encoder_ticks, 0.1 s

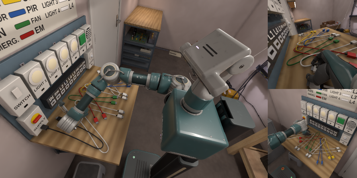R joints 87 6 -122 71 -111 107 29, 602 -114 19, 58 -40 -71, -56 -83 0, 21, tips 15 22 124, 15 72 125, 6 44 74, -10 40 66, -22 39 59. Torso joints 701. Base. Camera 253 312 738, 3 -71 -71, -97 -19 15
3035,2113,663,2860,780,3263,2375,21,15,22,124,15,72,125,6,44,74,-10,40,66,-22,39,59,701,0,0,2048

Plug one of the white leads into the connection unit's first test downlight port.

3034,2111,665,2874,784,3271,2390,22,15,22,124,15,72,125,7,44,73,-10,40,66,-21,39,60,701,0,0,2048
